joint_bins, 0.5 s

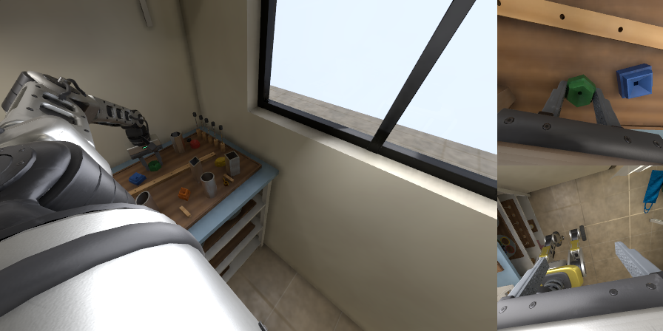R joints -4 131 43 130 -37 86 -124, 250 -205 405, 0 0 -100, 0 -100 0, 110. L joints 96 86 -148 50 -50 53 -150, 225 712 31, 1 0 -100, -99 17 -1, 43. Torso joints 460. Base. Head 43 44. Camera 100 56 538, 53 49 -69, 68 -73 0

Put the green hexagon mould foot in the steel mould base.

128 128 128 128 128 128 128 255 137 178 251 172 8 210 173 75 128 128 128 128 128 128
